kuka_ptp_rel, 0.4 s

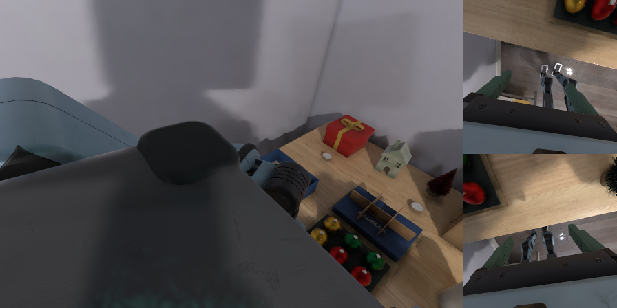R joints 68 28 -86 108 -118 89 -100, 357 -85 879, 0 0 -100, 0 -100 0, 110. L joints 41 49 -53 132 57 -104 67, 293 220 916, 0 0 -100, 0 -100 0, 110. Torso joints 515. Base. Head 54 43. Camera 63 68 1445, 43 59 -68, 81 -58 0

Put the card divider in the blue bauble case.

R: PTP_REL {A1 -0.06, A2 0.42, A3 -0.02, A4 0.82, A5 -0.19, A6 0.03, A7 0.36}
L: PTP_REL {A1 -0.03, A2 -0.11, A3 -0.12, A4 0.63, A5 -0.21, A6 -0.35, A7 0.59}
SET_base({forward 44.6, left 35.0, turn_left -0.01})
